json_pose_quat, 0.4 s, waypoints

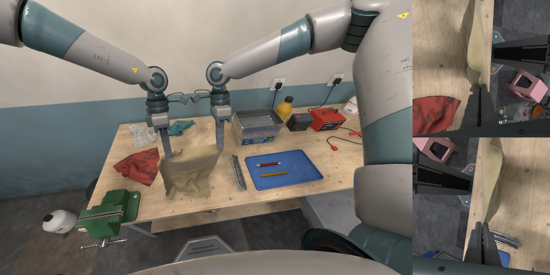R 462 -112 1150, -37 0 -93, 93 1 -37, 2. L 450 88 1151, -37 0 -93, -91 -19 36, 2. Base. Head -8 48. Camera 135 -11 1579, 66 -9 -75, -14 -99 0
{"right": {"position": [0.462, -0.112, 1.150], "rotation": [0.136, -0.690, -0.698, 0.133], "gripper": 0.002}, "left": {"position": [0.450, 0.088, 1.151], "rotation": [0.121, 0.758, -0.625, -0.143], "gripper": 0.002}, "base": [0.000, 0.000, 0.000], "head": [-0.140, 0.839]}

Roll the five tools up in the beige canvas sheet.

{"right": {"position": [0.509, -0.112, 1.103], "rotation": [0.129, -0.691, -0.699, 0.129], "gripper": 0.000}, "left": {"position": [0.494, 0.088, 1.103], "rotation": [0.115, 0.763, -0.621, -0.136], "gripper": 0.001}}
